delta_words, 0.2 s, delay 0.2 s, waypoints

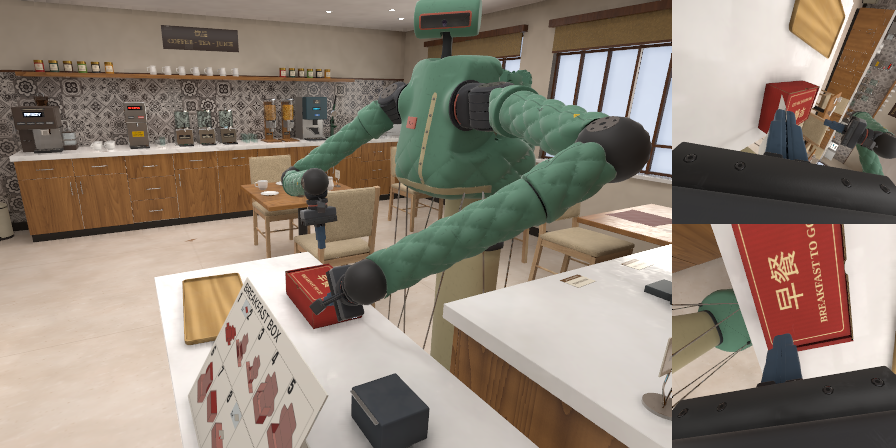R -46 470 1291, 10 98 -15, -91 3 -42, 0. L -13 465 892, -35 58 74, -26 -82 52, 0. Base. Camera 1499, 0 29 96, 100 0 0

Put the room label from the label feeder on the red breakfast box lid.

R near 1 tipaway 0 open 4 L left 22 up 6 away 98 tipaway 0 open 1 B500500500
